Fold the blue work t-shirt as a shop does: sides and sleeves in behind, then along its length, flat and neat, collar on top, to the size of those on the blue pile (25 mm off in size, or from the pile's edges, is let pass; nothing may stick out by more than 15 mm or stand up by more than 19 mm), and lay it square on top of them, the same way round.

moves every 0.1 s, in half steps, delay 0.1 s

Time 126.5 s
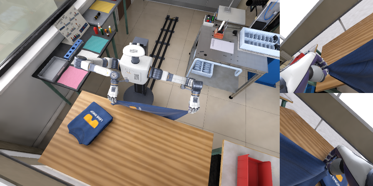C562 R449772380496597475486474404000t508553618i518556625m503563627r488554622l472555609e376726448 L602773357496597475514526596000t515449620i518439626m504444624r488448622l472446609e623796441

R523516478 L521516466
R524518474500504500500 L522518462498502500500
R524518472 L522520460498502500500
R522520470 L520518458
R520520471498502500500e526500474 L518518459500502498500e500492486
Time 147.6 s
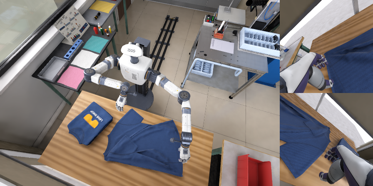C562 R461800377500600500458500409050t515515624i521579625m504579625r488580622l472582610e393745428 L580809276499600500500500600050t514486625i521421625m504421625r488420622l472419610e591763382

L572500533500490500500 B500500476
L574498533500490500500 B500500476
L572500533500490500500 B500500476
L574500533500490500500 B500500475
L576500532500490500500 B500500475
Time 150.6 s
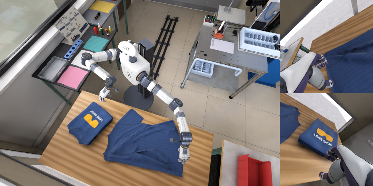C562 R421800399500600500426500433050t515515624i521579625m504579625r488580622l472582610e378745472 L579809275499600500501500600050t514486625i521421625m504421625r488420622l472419610e579788377

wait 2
L499504494
L496510486
L490520475
L486530466
L486534462
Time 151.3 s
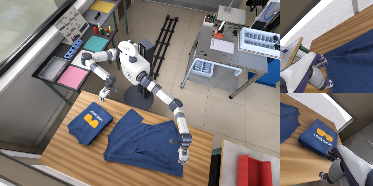C562 R421800399500600500426500433050t515515624i521579625m504579625r488580622l472582610e378745472 L578811273499600500501500600050t514486625i521421625m504421625r488420622l472419610e578787375

L488534461
L491530469500498498500
L492530475
L493528483
L496526490
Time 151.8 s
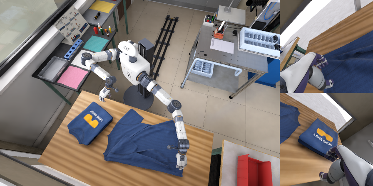C562 R421800399500600500426500433050t515515624i521579625m504579625r488580622l472582610e378745472 L575819264500600500500500600050t514486625i521421625m504421625r488420622l472419610e574782369

L500524498
L500522500
L500520500
L500516500
L500512500
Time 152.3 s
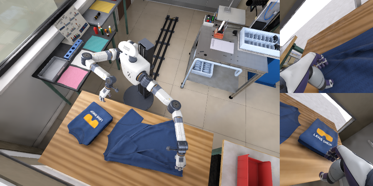C562 R421800399500600500426500433050t515515624i521579625m504579625r488580622l472582610e378745472 L574825263500600500500500600050t514486625i521421625m504421625r488420622l472419610e573781369

L500508500
hold
Lt501500500
Lm501500500
Li499499500
Lm501499500
Lt501496500i500502500m500501500r500506500l501506500
Lt501489499i500505500m500503500
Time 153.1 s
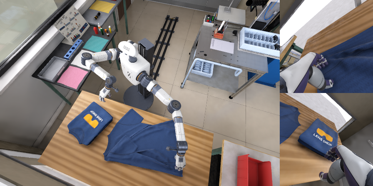C562 R421800399500600500426500433050t515515624i521579625m504579625r488580622l472582610e378745472 L574827263500600500500500600050t515485625i521421625m504421625r488420622l472419610e573782369

Lt501483497i500509499m500505499
Lt501485497i500509499m500505499r500504500l500503500
Lt501489498i500508499m500505499r500505500l500504500
Lt500498500i500504500m500504500r500505500l500505500
Lr500505500l500505500
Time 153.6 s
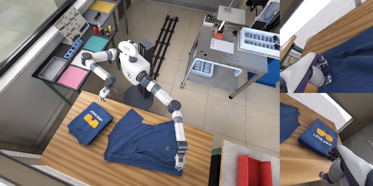C562 R421800399500600500426500433050t515515624i521579625m504579625r488580622l472582610e378745472 L574827263500600500500500600025t516468622i521430624m504427624r488428622l473426610e573782369

Lt499503501m500502501l500504500
Lt500500501i500502500m500502501r500503500
Ll500502500
Lt500493499i500505500m500504500r500502500l500502500
Lt500491498i500506499m500505499r500503500l500503500
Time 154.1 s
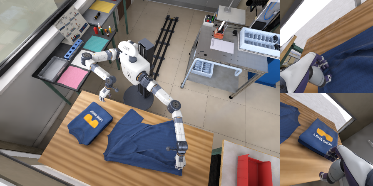C562 R421800399500600500426500433050t515515624i521579625m504579625r488580622l472582610e378745472 L574827263500600500500500600022t516469623i521433625m504431625r488434622l473432610e573782369

Lt501486496i500510498m500506499r500503500l500503500
Lt501490497m500505499r500503500l500503500
Lt501490496i500507498m500505499r500503500l500503500
Lt500494498r500503500l500503500
Lt501489496i499508498m500504499r500503500l500503500
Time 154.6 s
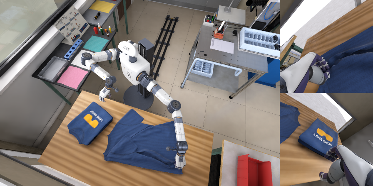C562 R421800399500600500426500433050t515515624i521579625m504579625r488580622l472582610e378745472 L574827263500600500500500600002t517457620i521441623m504439624r488439622l472437610e573782369

Lm500504499
Lt502480490i499514495m500507498r500502500l500502500
Lr500502500l500502500
Lt503476487i500517493m500508497r500502500l500502500
Li500518493r500502500l500502500
Lt504475486i499519493m500509497r500502500
Lt503474485i498519492r500502500l500502500
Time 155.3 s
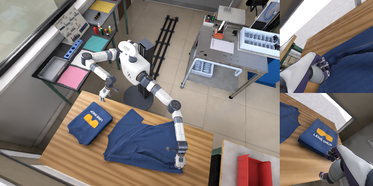C562 R421800399500600500426500433050t515515624i521579625m504579625r488580622l472582610e378745472 L574827263500600500500500600000t517455620i522441624m504442624r488444622l472442610e573782369

Lt503474485i498520492m501509497r500502500l500502500
Li499521491m501510496r500502500l500502500
Lt503475486i499522491l500502500
Lm501511495r500502500
Lt504474485l500502500
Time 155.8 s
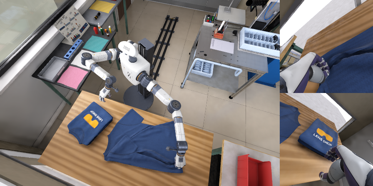C562 R421800399500600500426500433050t515515624i521579625m504579625r488580622l472582610e378745472 L574827263500600500500500600000t517453620i522443625m503442625r488447622l472445610e573782369

Lm501512495r500502500
Lt504484490r500502500l500502499
Li496511495
Lt499515509i497496504m500501502r500504500l500505500
L500496498t499516510i497495504m500500503r500504500
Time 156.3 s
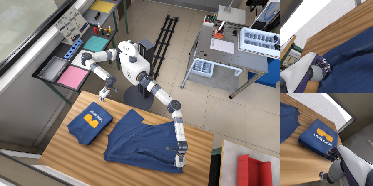C562 R421800399500600500426500433050t515515624i521579625m504579625r488580622l472582610e378745472 L574827263500600500500500600000t516439615i524455621m504449623r488449622l472447609e573782369

L500492498498500500500i496498502m500501502l501503500
L499486496t500511506i498504499m500504501
L499478496496500501500t501508503i498504498m500502499
L497472494t503494496i498512495m501506496
L499472494496500499500t505480488i497520491m502510494
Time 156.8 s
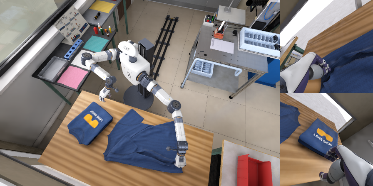C562 R421800399500600500426500433050t515515624i521579625m504579625r488580622l472582610e378745472 L574823262500600498500502600000t514442619i522449625m503450626r488453622l473451609e573781369

L499476494496500499500t506477485i497522490m502512494
L499488496i496521489m501511494
Lt502502501i498508497m500502498r500496500l500496500
Lt502508503i499504498m501500499
L500500500t502502501i498506498m501502499
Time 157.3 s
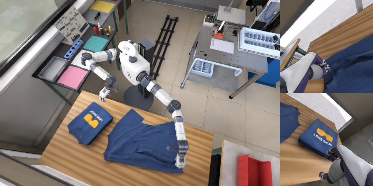C562 R421800399500600500426500433050t515515624i521579625m504579625r488580622l472582610e378745472 L574820261500600496500504600000t514442619i522450625m504451625r488451622l473449609e573781369

Lt502498499i499509496m501503498
Lt501501500i499507497m500503499
Lt500508502i500503499m500501500
Lt499512503i500500501m500499500
Lt499511503m500499500
Lt498509503i500501500m500499501
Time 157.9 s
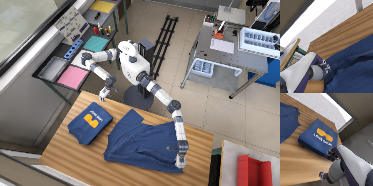C562 R421800399500600500426500433050t515515624i521579625m504579625r488580622l472582610e378745472 L574820261500600496500504600000t514444618i523450626m503452625r488449622l473447609e573781369

Li500501500
Lt498509503i501500500m499498501
Lt497513503i501496501m499495501r500497500l500497500
L500498502t497520503i502492502m498489502r500492500l500494500
Lt497522503i501492502m500486503r500492500l500494500
L500498502502500500500t496523504i503488503m500487502r500493500l499491500
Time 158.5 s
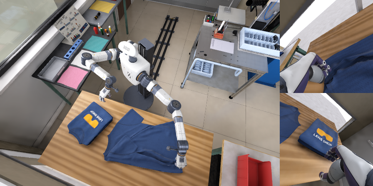C562 R421800399500600500426500433050t515515624i521579625m504579625r488580622l472582610e378745472 L574819261500600496500504600000t513451618i524449626m502448625r488444622l473443609e573781369

Lt499513502i500491501m501492500r500495500l500492500
L500498502t501508502i500489501m501493499r500492500l500491500
Lt502504502i498491500r500494500
L500498502t502505502i498490500m500494500r500493500l500494500
L500498502502500502500i498495499
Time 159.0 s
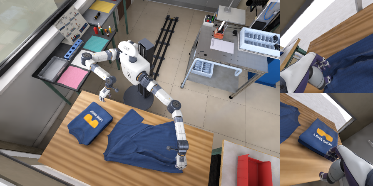C562 R421800399500600500426500433050t515515624i521579625m504579625r488580622l472582610e378745472 L574819262501600497500503600025t512473623i524434628m504434626r488434622l472431609e573781369

Lt501505501i498495499m500495500r500495500l500495500
L500498500t501504500i499497498
Lt501505500i499495499m500495499r500495500l500495500
L500498502t501504500r500496500
L500498502t501505501i499495500m501495500r500494500l500494500
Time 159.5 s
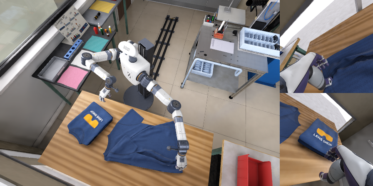C562 R421800399500600500426500433050t515515624i521579625m504579625r488580622l472582610e378745472 L574819262500600498500502600039t514480624i522426626m503427625r488426622l472424609e573780369

L500498502502500500500t501504501i499497499
Lt501506500i499495499m500494500r500494500l500494500
L498498502t501504500r500496500
Lt500506500i500494500m500494500r500495500l500495500
L500498502t500504500
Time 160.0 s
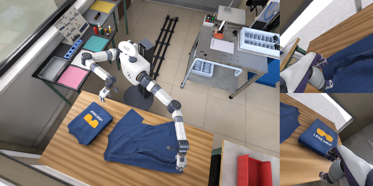C562 R421800399500600500426500433050t515515624i521579625m504579625r488580622l472582610e378745472 L574818263500600499500501600053t515487624i521420625m504419625r488419622l472417609e573780369

L502498502502500500500t500505500i500494500m500495500r500495500l501497500
Lr500496500
L500498500t500506500i500495500m500495500r500494500l500495499
Lm500496500
L500498502t500503500
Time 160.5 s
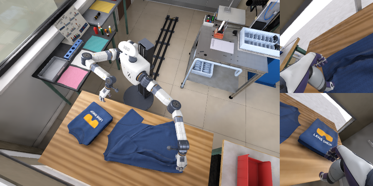C562 R421800399500600500426500433050t515515624i521579625m504579625r488580622l472582610e378745472 L575818263500600500500500600067t515494624i521412625m504412625r488411622l472410609e573780369

hold
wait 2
L498504500
L496510503500498500500t500499500i500501500m500501500r500501500l500501500
L495516505
L495520507500496500500t500498500r500502500
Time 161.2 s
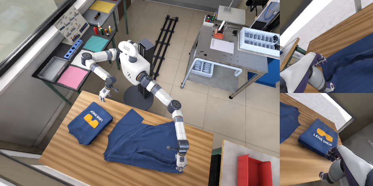C562 R421800399500600500426500433050t515515624i521579625m504579625r488580622l472582610e378745472 L574818263500600500500500600070t515496624i521411625m504411625r488410622l472409608e573781369

L495522507m500501500
L497520505500496500500
L498520502
L500518502
L500518500
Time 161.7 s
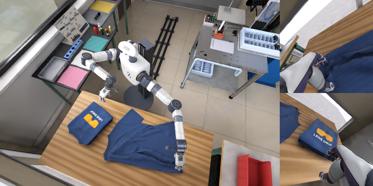C562 R421800399500600500426500433050t515515624i521579625m504579625r488580622l472582610e378745472 L573823265500600500497500600068t515494624i521412625m504412625r488412622l472410608e575783371

L500516500
L500512500
L500508500
hold
hold
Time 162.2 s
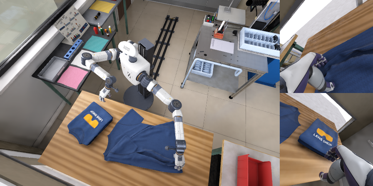C562 R421800399500600500426500433050t515515624i521579625m504579625r488580622l472582610e378745472 L573827265500600499497501600068t515494624i521412625m504412625r488412622l472410608e575783371

hold
Lt500495500i500503500m500501500r500506500l500506501
Lt501487500i500507500m500503500
Lt501480499i500511500m500506500
Lt501482499i500510500m500507500r500504500l500504500
Lt500488498i500508499m500507499r500506500l500506500
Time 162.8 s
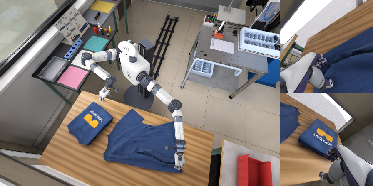C562 R421800399500600500426500433050t515515624i521579625m504579625r488580622l472582610e378745472 L573827265500600499497501600048t516481624i521420625m504416625r488418622l472416609e575783371

Lt500495499i500506499m500507499r500509500l500508500
Lt500499500i500503500r500506500
Lt499506501i500499501m500501501r499500500l501500500
Lt499511501i500495501m500497501r500495500l500495500
Lt499512501i500494500m500496501r500494500l500494500
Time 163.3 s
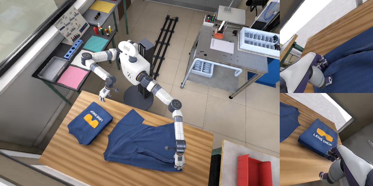C562 R421800399500600500426500433050t515515624i521579625m504579625r488580622l472582610e378745472 L573827265500600499497501600037t516476624i521425625m504423625r487424622l473423609e575783371

Lt500511500i500494500
Lt500508500i500495500m500497500r500498500l500498500
Lt500506500
hold
Lt500494500i500502500m500501500r500505500l500506500
Lt501485499i500506500m500503500
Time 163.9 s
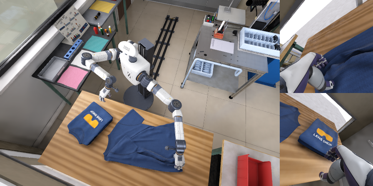C562 R421800399500600500426500433050t515515624i521579625m504579625r488580622l472582610e378745472 L573827265500600499497501600056t515490624i521419625m504419625r487419622l472417609e575783371

Lt501478497i500510499m500505499
Lt501480497i500511499m500506499r500503500l500502500
Lt501486497i500510498m500507499r500504500l500504500
Lt500496499i500506499m500506500r500506500l500506500
Lt500501501i500503500r500506500l500506500
